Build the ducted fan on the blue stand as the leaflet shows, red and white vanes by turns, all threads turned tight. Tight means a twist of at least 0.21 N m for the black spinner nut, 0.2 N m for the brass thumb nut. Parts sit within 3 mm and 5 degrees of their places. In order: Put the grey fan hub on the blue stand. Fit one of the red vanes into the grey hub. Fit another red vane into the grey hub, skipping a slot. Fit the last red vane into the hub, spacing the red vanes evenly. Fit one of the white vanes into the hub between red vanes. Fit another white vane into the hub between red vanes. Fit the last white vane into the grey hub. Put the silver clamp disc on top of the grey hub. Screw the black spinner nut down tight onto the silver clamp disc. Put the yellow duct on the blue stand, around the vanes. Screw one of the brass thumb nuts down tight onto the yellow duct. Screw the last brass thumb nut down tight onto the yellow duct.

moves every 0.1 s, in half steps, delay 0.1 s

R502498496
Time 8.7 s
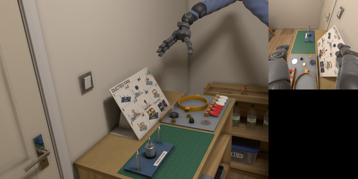C521 R550582603457556429416503553152t500408677i515590678m485590678e685515716

R502494496
R502488496e501496503
R502480496e501488503
R502474496e498480504
R502466496e498474504
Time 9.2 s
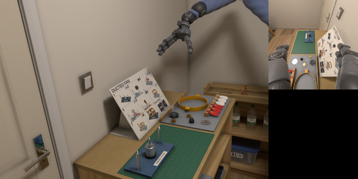C521 R550580603457556429416503553152t500408677i515590678m485590678e686512716

R502458496e500466504
R502452496e501462503
R502446496e504460502
R502450496e501464503
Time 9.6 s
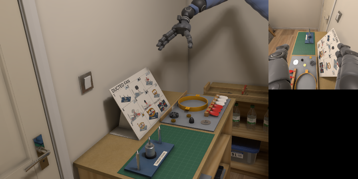C521 R550571603457556429416503553152t500408677i515590678m485590678e686503716

R502454496e500464504
R501454498e500462504
R501454498e501460503
R502454496e501462503
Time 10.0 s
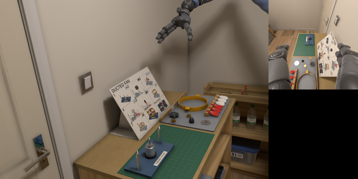C521 R550561603457556429416503553152t500408677i515590678m485590678e686494716

R503456495e500464504
R502456496e500464504
R502458496e500464504
R502456496e501464503
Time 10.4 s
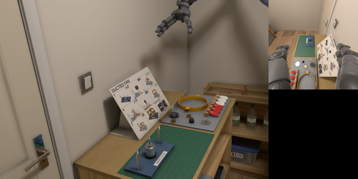C521 R550552603457556429416503553152t500408677i515590678m485590678e686485716

R502458496e500466504
R502456496e500464504
R502456496e500462504
R502454496e501462503
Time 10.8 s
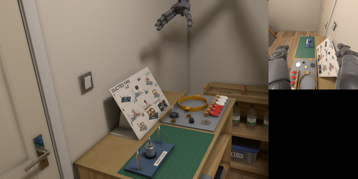C521 R550543603457556429416503553152t500408677i515590678m485590678e686476716

R502456496e501464503
R502456496e500466504
R502454496e500464504
R502454496e500462504
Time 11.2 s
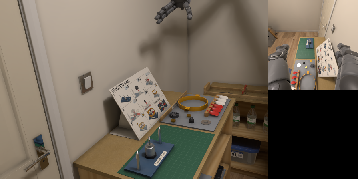C521 R550534603457556429416503553152t500408677i515590678m485590678e686467716

R502454496e501462503
R502458496e500464504
R502454496e500464504
R502454496e500462504
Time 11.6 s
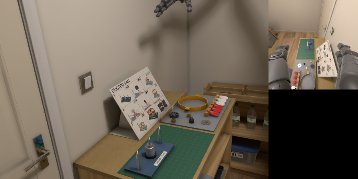C521 R550525603457556429416503553152t500408677i515590678m485590678e686458716

R502454496e501462503
R503456495e501464503
R503460495e500466504
R502458496e500464504
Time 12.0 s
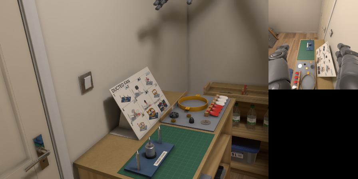C521 R550517603457556429416503553152t500408677i515590678m485590678e686451716

R502454496e500462504
R502456496e500462504
R503462495e497464505
R502470496e497472505
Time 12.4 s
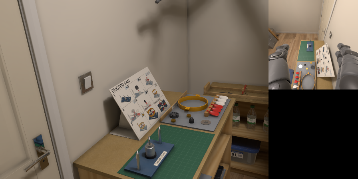C521 R550507603457556429416503553152t500408677i515590678m485590678e686440716

R502478496e500484504
R502488496
hold
hold
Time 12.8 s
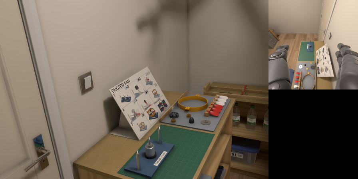C521 R550504603457556429416503553152t500408677i515590678m485590678e685437716

hold
hold
hold
B500504500
B500510499
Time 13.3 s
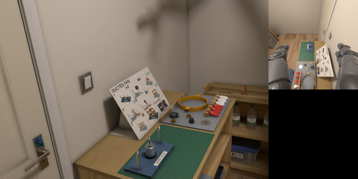C521 R550504603457556429416503553152t500408677i515590678m485590678e685437716

B500518497
B501525496
B501532496
B501539495
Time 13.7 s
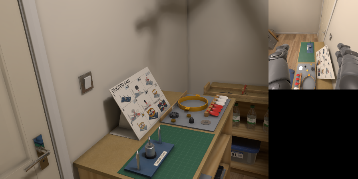C521 R548504594456556429416503554152t500408677i515590678m485590678e683437706

B500546494
B501552494
B501556493
B501561492
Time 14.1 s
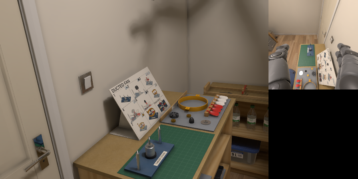C521 R542504577455556430417503556152t500408677i515590678m485590678e680437686

B501565492
B502568492
B502571491
B501573491
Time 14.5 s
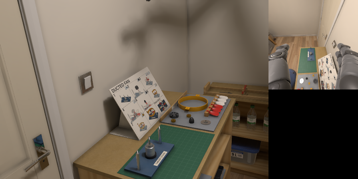C521 R535504558454556431418503558152t500408677i515590678m485590678e676437667

B501574491
B502574491
B502573490
B501571490
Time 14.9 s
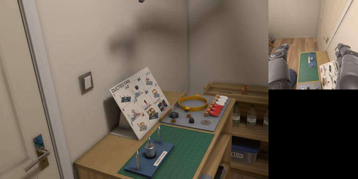C521 R526504533452556432420503560152t500408677i515590678m485590678e670437639

B501569491
B502566492
B502563492
B501559493
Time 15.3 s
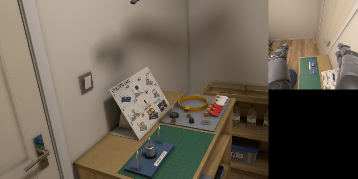C521 R515504508450556434422503562152t500408677i515590678m485590678e662437607

B501554494
B501548494
B501541494
B500535495
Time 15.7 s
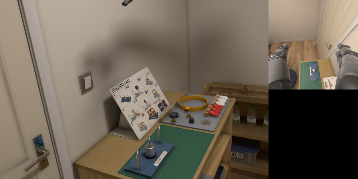C521 R509504494449556435423503563152t500408677i515590678m485590678e658437592

B500528497
B500521498
B500513498
B500506499
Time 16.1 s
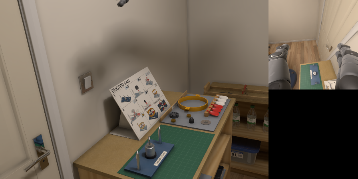C521 R505504485448556435423503564152t500408677i515590678m485590678e655438580

hold
hold
hold
hold
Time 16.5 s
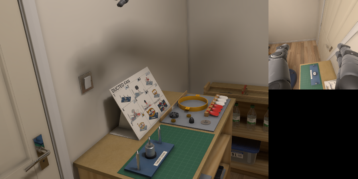C521 R505504486448555435423503564152t500408677i515590678m485590678e654437579

hold
R504510505t500507500i500493500m500493500e504528518
R511526522499502497500t500512500i500488500m500488500e511550531
R519554546498506490500t500511500i500489500m500489500e517552532
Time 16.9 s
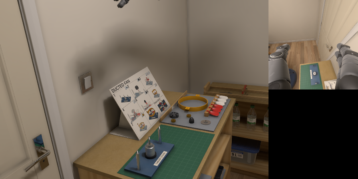C521 R505507487448556435424504565145t500415677i515583679m485583679e655442582

R526574563500510482500t500509499i500490499m500490499e519546528
R531586570500516473500t500507499i500490499m500490499e517554532
R533594571501522464500t500506500i500489500m500489500e512546524
R529596574501524462500t500506500i500488500m500488500e508550524
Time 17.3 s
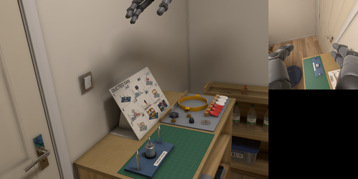C521 R512525503452564440434518573121t500426677i515569678m485569678e659452588

R528596576503526463500t500507500i500488500m500488500e505546521
R530598576505526464500t500508500i500488500m500488500e502542519
R532596577504528466500t500508500i500488500m500488500e500544518
R531596579506530467500t500509500i500489500m500489500
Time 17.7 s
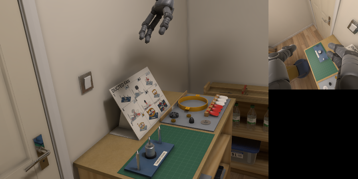C521 R517544518459575448452531582100t500434677i515556678m485556678e660459591

R531596579506530467500t500509500i500495500m500495500
R530596576508530468500t500509500i500496500m500496500
R530598576508530471500t500509500
R530596576508532471500t500503500i500499500m500499500e479512501
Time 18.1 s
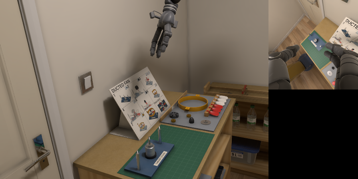C521 R525568538468586460482536592079t500446677i515548678m485548678e658466594

R532596577508534471500t500504500i500494500m500494500e476510499
R529594578512534472500t500503500i500499500m500499500e473512500
R530596576511534474500t500507500i500495500m500495500e466522500
R530598576513534475500t500516498i500490499m500490499e465526502
